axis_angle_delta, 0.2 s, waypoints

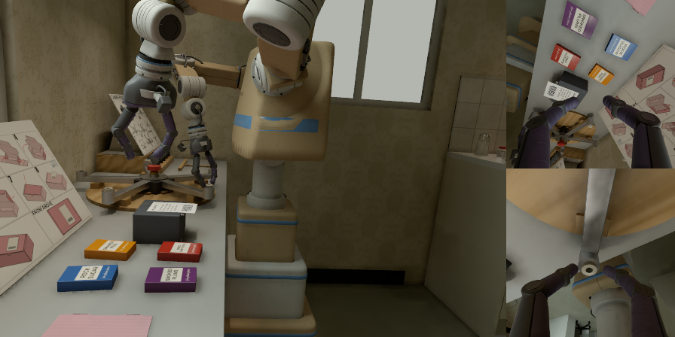R 195 -29 866, -24 10 -97, -51 -86 4, 35, tips 0 -26 146, 0 26 147. L 294 393 1020, 16 -27 -95, 85 52 0, 35, tips 0 26 146, 0 -25 146. Base. Camera 133 1049 1125, -8 -98 -19, -100 6 6

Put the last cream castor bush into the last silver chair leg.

right position: 1.5 -3.4 2.0; rotation: -0.35 -0.04 -0.93 9.1; gripper: 3.5; thumb: 0.0 0.0 0.0; index: 0.0 0.0 0.0
left position: 0.0 0.0 0.0; gripper: 3.5; thumb: 0.0 0.1 0.0; index: 0.0 0.0 0.0
base: 0.0 0.0 0.0
